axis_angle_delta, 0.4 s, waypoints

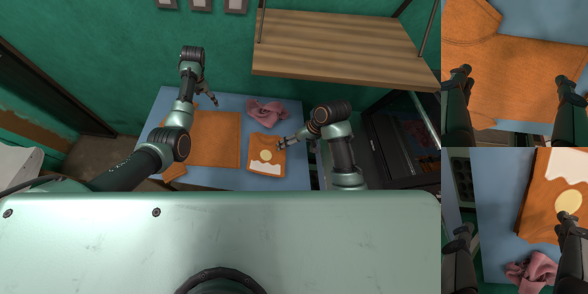R 395 -334 98, 0 0 -100, 0 100 0, 126, tips 0 -75 146, 12 74 147, -12 74 147. L 614 89 122, 0 0 -100, 0 -100 0, 126, tips 0 75 145, 12 -74 147, -12 -74 147. Base. Head 0 65. Camera 114 -2 695, 42 0 -91, -1 -100 0

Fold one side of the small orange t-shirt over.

right position: 0.5 0.6 -0.2; rotation: 0.04 -0.10 -0.99 3.5; gripper: 10.8; thumb: 0.0 1.2 0.0; index: 0.0 -1.2 0.0; middle: 0.0 -1.2 0.0
left position: 0.1 0.4 -0.3; rotation: 0.02 0.02 -1.00 5.0; gripper: 10.8; thumb: 0.0 -1.2 0.0; index: 0.0 1.3 0.0; middle: 0.0 1.3 0.0
